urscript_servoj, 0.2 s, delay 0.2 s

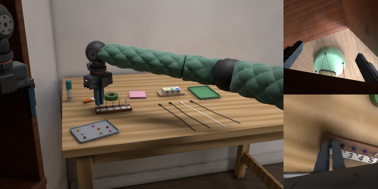R joints 77 37 -71 68 76 -95 32, 980 -342 841, 0 0 -100, -7 -100 0, 8. L joints 98 43 -86 110 99 -97 68, 717 139 1021, 0 0 -100, 0 -100 0, 110. Torso joints 557. Camera 118 369 1311, 62 -70 -37, -75 -67 1
servoj([1.3462, 0.6529, -1.2461, 1.1836, 1.3266, -1.6662, 0.5582]) # right
rq_move(237) # right
servoj([1.7131, 0.7516, -1.4944, 1.9278, 1.7214, -1.6944, 1.1903]) # left
rq_move(0) # left
set_torso([0.557])

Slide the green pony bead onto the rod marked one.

servoj([1.3303, 0.6519, -1.2462, 1.1791, 1.3187, -1.6502, 0.5545]) # right
rq_move(243) # right
